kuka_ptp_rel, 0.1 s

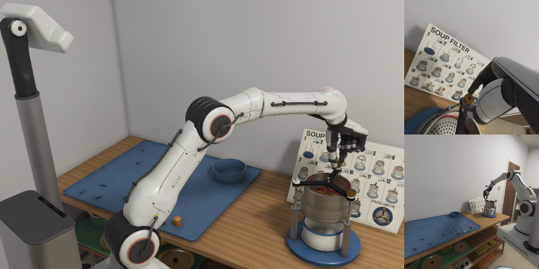R joints 14 36 66 0 49 -35, 825 -141 280, 0 0 -100, 100 1 0, 15, tips 21 40 176, 23 90 178, 10 64 99, -14 59 88, -31 58 79. Torso joints 519. Base. Camera -442 -795 1036, 63 65 -42, 71 -71 -4

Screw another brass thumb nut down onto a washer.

GRIP(12.3)
SET_thumb({thumb_x -6.6, thumb_y 3.4, thumb_z 0.1})
SET_index({index_x 6.2, index_y -2.7, index_z 0.1})
